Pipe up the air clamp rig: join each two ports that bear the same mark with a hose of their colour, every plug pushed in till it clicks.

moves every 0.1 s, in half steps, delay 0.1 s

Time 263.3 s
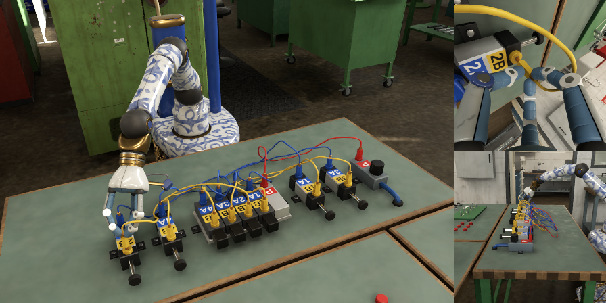C532 R437651409492574433487433427010t500482646i510505645m491505645e456585529

R501524502
R501526502
R501528504
R501534502i492495496m507494496
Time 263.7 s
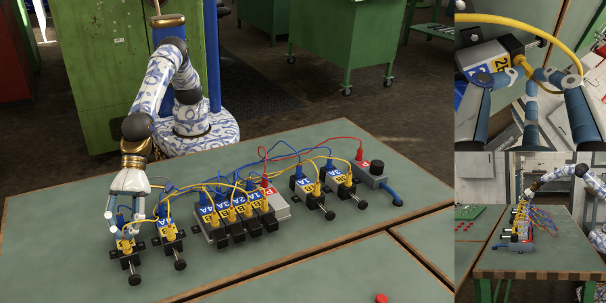C532 R437653410491573433487432428013t500482646i510509646m491509646e456585529

R500538502i492495496m507494496
R500538502
R500536502
hold
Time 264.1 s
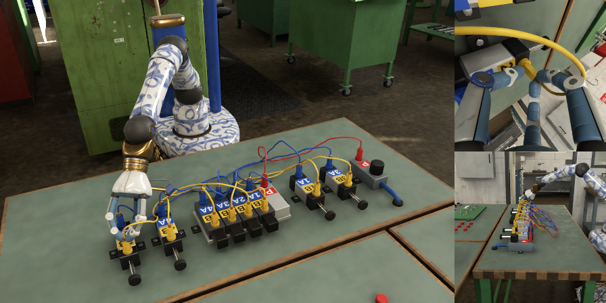C532 R438656411491572432487431429018t500482647i510514646m491514646e456584530

R499522496
R498510491
R498502489
R498494489
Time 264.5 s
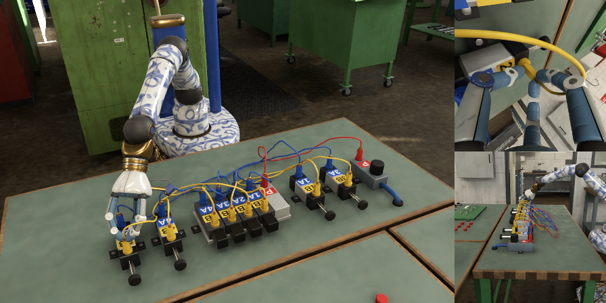C532 R438655411491573432487432428015t500482647i510511646m491511645e456584530

R498492491m507494496
R499492496i492498497m507498497
Ri493501498
Ri493502498m507501498
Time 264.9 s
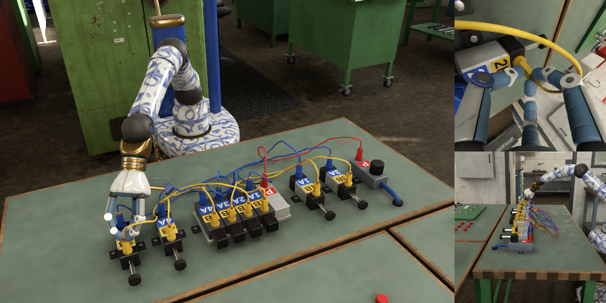C532 R437654409492574434487433427011t500482647i510505645m491505645e456585529

hold
Ri492501497m508501497
Rt500499500i506504501m493504501
Rt500496500i511507501m488507501
Ri512507501m487508501
R500500500t500496500m493503501
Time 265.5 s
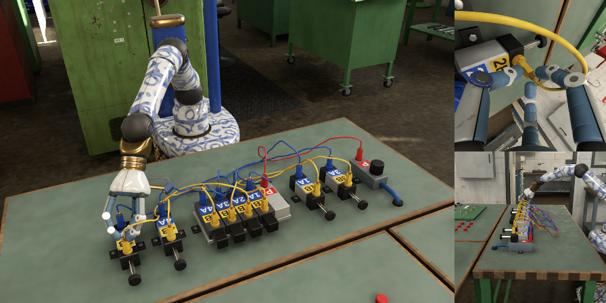C532 R437653409492574433487433427023t500480647i516510646m483510646e456585529

R500498500t500498500m499500500
R501496504m502499500
R500492508t500501500
R501486513t500501500i499500500
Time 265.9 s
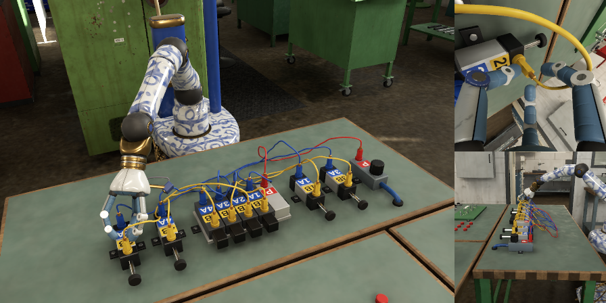C532 R437653410492574433487433427031t500477647i522513647m480511646e456585529

R502478519
R504466528i498499500
R504450536i498499500
R498428543i498499500
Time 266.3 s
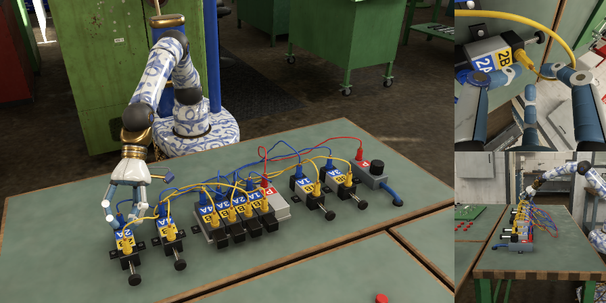C532 R438648413492574433487433427030t500478647i521512647m481511646e457581533

R491412547
R477408554
R463414561
R447428568
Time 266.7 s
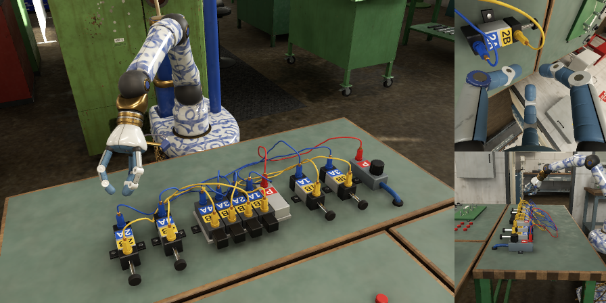C532 R435629425492574433487433427028t500478647i519511647m481511646e456571545

R435442569
R425458569
R420474570
R423486564
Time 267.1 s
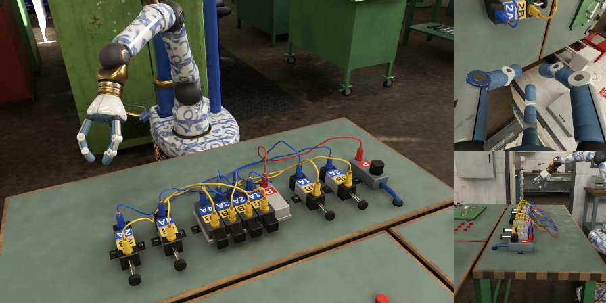C532 R421618440492574433488433427028t500478647i519511647m481511646e452564558

R432496556
R449502544
R466500531
R484500517
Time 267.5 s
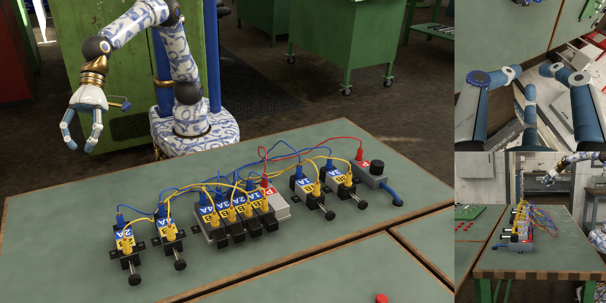C532 R408617451492574433487433427028t500478647i519511647m481511646e448562565

R495500505
hold
hold
hold
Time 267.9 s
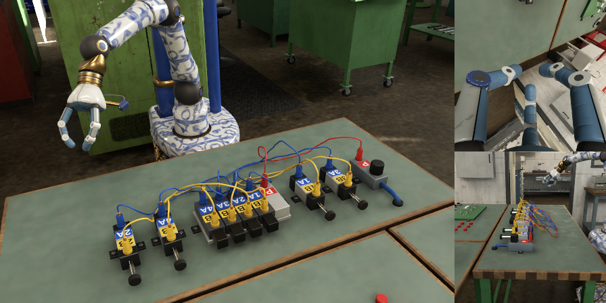C532 R407617452492574433488433427028t500478647i519511647m481511646e448561566

hold
hold
hold
hold
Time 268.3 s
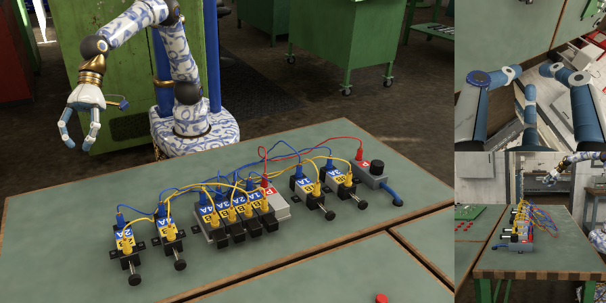C532 R407617452492574433488433427028t500478647i519511647m481511646e448561566

hold
hold
hold
hold
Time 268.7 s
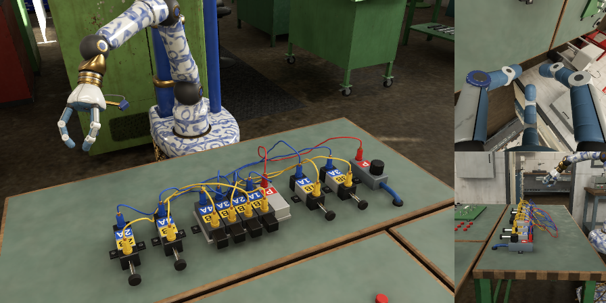C532 R407617452492574433488433427028t500478647i519511647m481511646e448561566

done
